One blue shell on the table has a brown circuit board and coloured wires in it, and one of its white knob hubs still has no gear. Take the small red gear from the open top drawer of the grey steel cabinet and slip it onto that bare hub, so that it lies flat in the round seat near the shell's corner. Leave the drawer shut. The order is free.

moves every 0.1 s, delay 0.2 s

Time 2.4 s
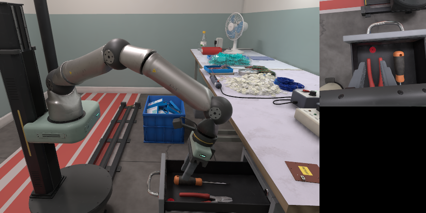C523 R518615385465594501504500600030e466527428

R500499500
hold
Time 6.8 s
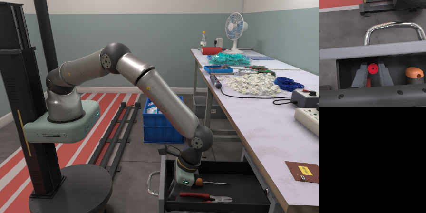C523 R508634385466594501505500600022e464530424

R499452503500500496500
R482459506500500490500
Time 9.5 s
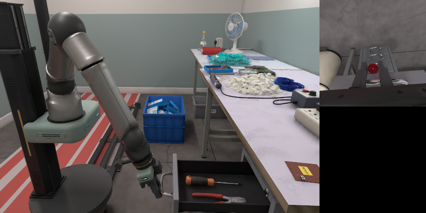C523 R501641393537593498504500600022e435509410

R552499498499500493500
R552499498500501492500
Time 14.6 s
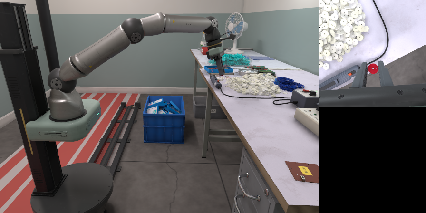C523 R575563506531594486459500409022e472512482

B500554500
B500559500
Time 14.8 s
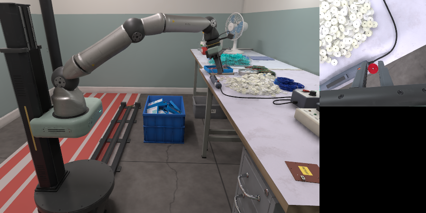C523 R575563514531594486459500409022e472512491

B500563500
B500566500
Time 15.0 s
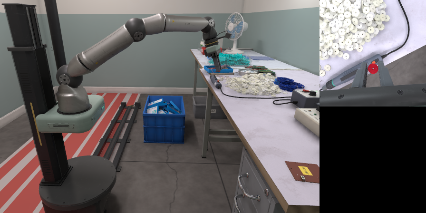C523 R576563526531594486459500409022e473512502

B501567500
B501567500
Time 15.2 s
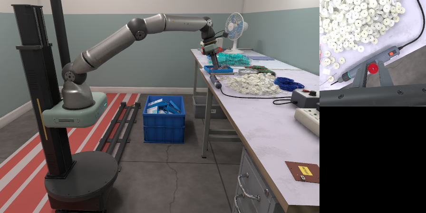C523 R576563540531594486459500409022e473512516

B500567500
B500565500
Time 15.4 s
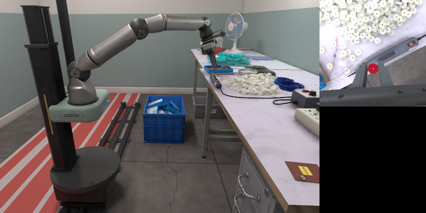C523 R577563555531594486459500409022e474512531

B500560500
B500555500
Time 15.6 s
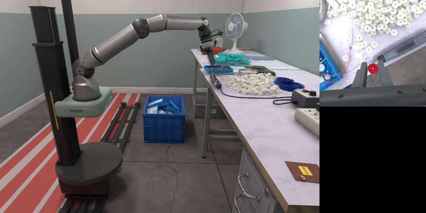C523 R578562570531594486459500409022e475512546

B500550500
B500543500
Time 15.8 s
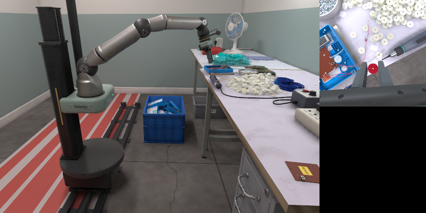C523 R578563584531594486459500409022e476512560

B500535500
B500526500
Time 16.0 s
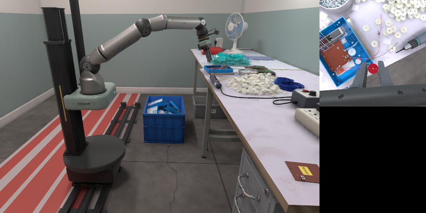C523 R579563595531594486459500409022e476512571

B500517500
B500508500
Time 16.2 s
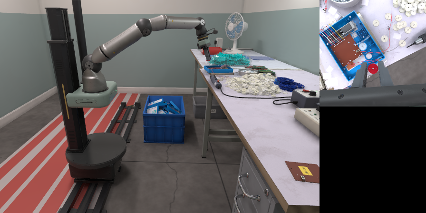C523 R579563603531594486458500409022e476512580

hold
hold
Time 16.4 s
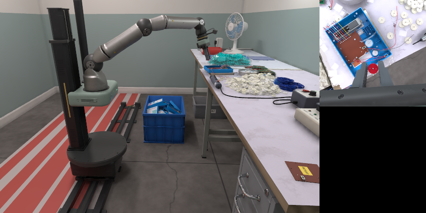C523 R580563608531594486458500409022e477512584

hold
hold
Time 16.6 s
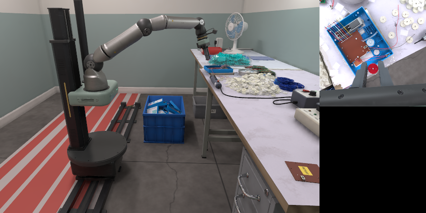C523 R580563608531594486458500409022e477512584

R503507497500498500500
R507515494500496500500
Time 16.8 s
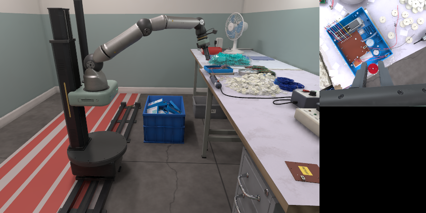C523 R580563608531594486458500409022e477512584

R509519492500495500500
R509519492500494500500
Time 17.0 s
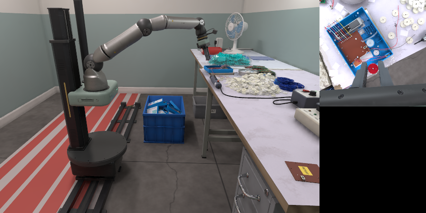C523 R580564607532594486460500408022e477512584

R508517492500495500500
R507514494500496500500
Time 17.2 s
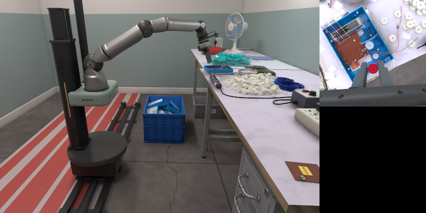C523 R582568606532594488463500407022e478514582

R504508497
hold
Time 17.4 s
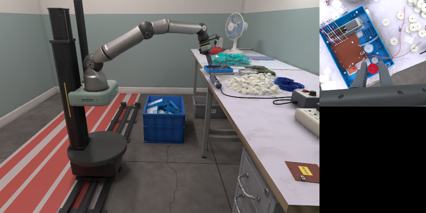C523 R584572604532594489467500406022e479516581

hold
hold
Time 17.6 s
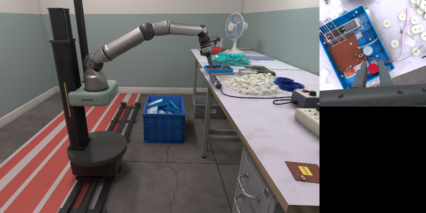C523 R585574603532594489469500405022e480518581

R502504498
R503508496500500499500
R504508496
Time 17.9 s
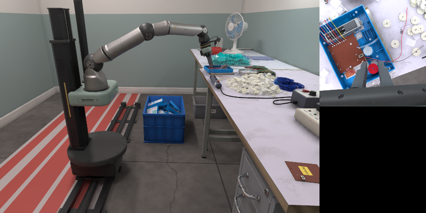C523 R585574603532594489469500405022e480518581

R503504498
R502502499
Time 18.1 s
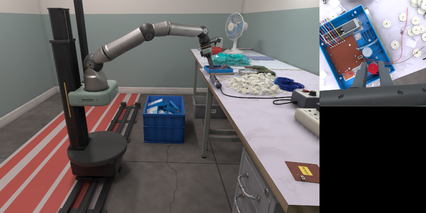C523 R586576602533594489469500405022e480518580

R501500500
hold
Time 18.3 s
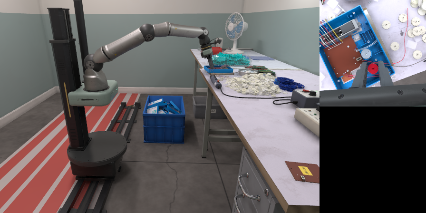C523 R587577602533594489469500405022e481519580

hold
hold
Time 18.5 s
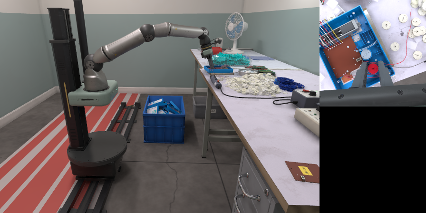C523 R587577602533594489469500405022e481519580

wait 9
R500502500
R500504500
hold
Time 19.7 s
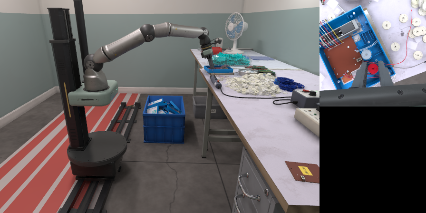C523 R587577602533594489469500405022e481519580

hold
hold
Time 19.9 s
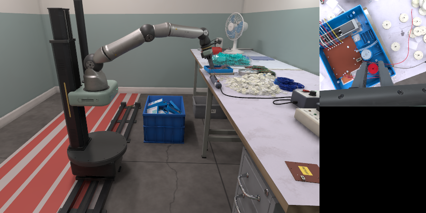C523 R587578602533594489469500405022e481519580

hold
hold
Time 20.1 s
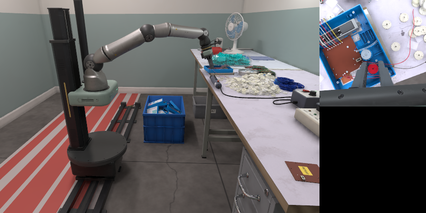C523 R587578602533594489469500405022e481519580

hold
hold
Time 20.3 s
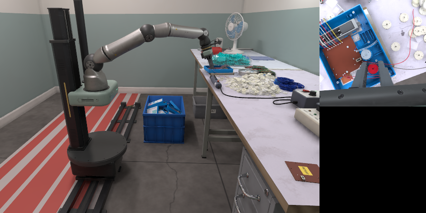C523 R587578602533594489469500405022e481519580

R500500500500500500503
hold
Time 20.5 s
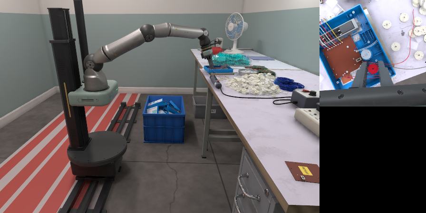C523 R587578602533594489469500405022e481519580

hold
hold
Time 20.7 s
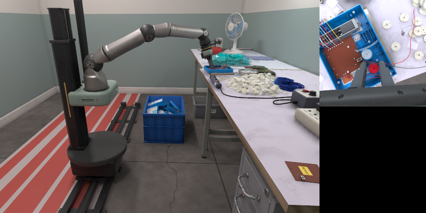C523 R587578602533594489469500405025e481519580

R500499500
R499496500
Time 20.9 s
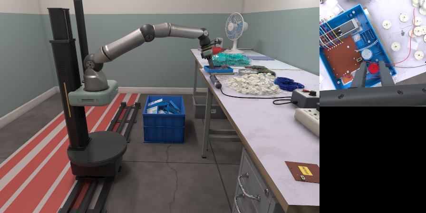C523 R587578602533594489469500405025e481519580

R498492501
R495485502
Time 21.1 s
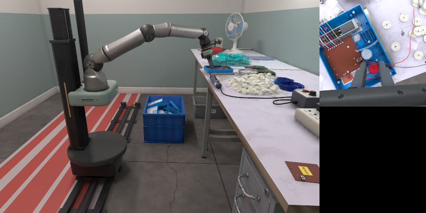C523 R587578602533594489469500405025e481519580

R492478505500500500511
R488470507
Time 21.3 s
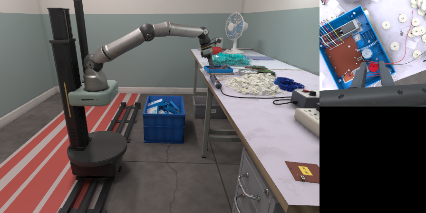C523 R586575602533594489469500405025e481519580

R485464509500500500509
R483460509
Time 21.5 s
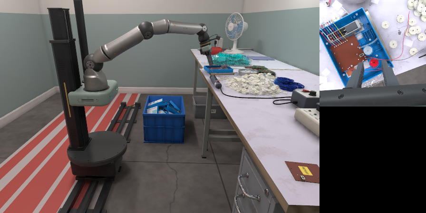C523 R584570603533594489469500405036e479516580

R483461509500500500504
R486468508
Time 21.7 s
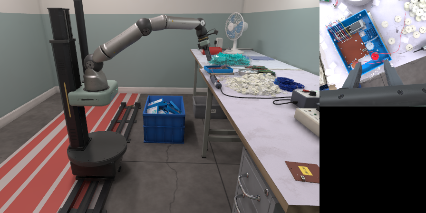C523 R580561605534594489469500405045e476511581

R490477505
R495487503
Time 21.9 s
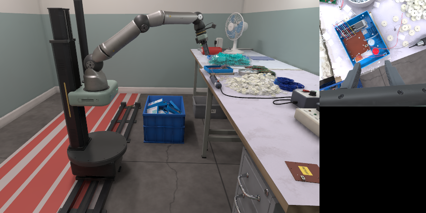C523 R577553607534593489469501405049e473507581

hold
hold
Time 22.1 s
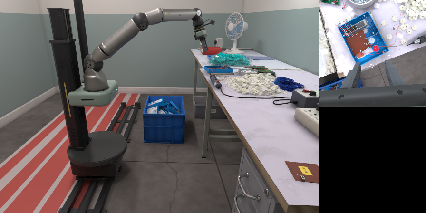C523 R575548608534594489469500405049e471504582

hold
R500500500
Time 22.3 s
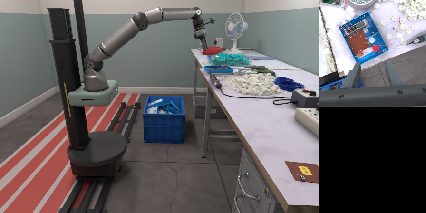C523 R575548608534594489469500405049e471504582

hold
hold
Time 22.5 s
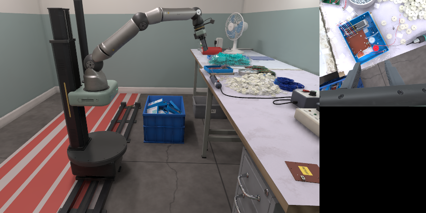C523 R575548608534594489469500405049e471504582

hold
hold
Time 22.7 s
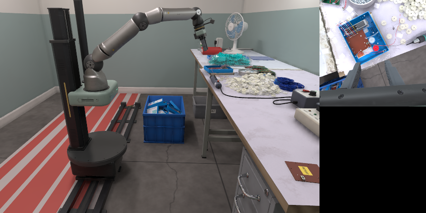C523 R575548608534594489469500405049e471504582

hold
hold
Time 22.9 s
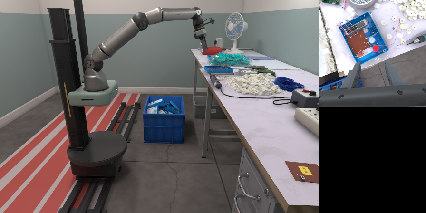C523 R575548608534594489469500405049e471504582

done
